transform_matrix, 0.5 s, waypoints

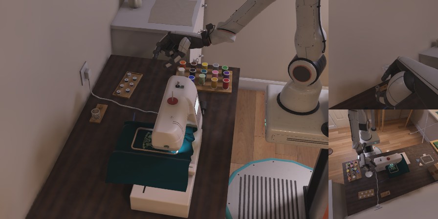R 635 -40 1037, 55 65 -53, 81 -57 14, 22, tips 21 36 177, 22 97 178, 9 62 105, -14 57 94, -30 55 85. Base. Camera 372 1436 2060, 13 -75 -65, -99 -16 0
matrix: 0.208 0.807 0.553 0.635 0.506 -0.573 0.646 -0.040 0.837 0.145 -0.527 1.037; gripper: 0.022; thumb: 0.021 0.036 0.177; index: 0.022 0.097 0.178; middle: 0.009 0.062 0.105; ring: -0.014 0.057 0.094; little: -0.030 0.055 0.085
base: 0.000 0.000 0.000

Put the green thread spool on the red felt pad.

matrix: 0.496 0.374 0.783 0.644 0.229 -0.927 0.297 -0.148 0.837 0.032 -0.546 0.962; index: 0.022 0.096 0.178; ring: -0.014 0.057 0.093
